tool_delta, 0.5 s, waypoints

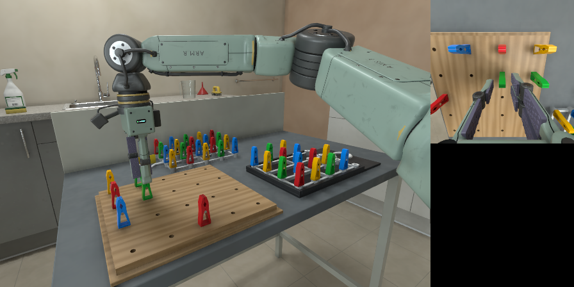R -168 195 481, 0 100 0, -50 0 86, 33. Camera 281, -1 27 96, 100 4 0

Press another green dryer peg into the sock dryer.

R500500526499500499474
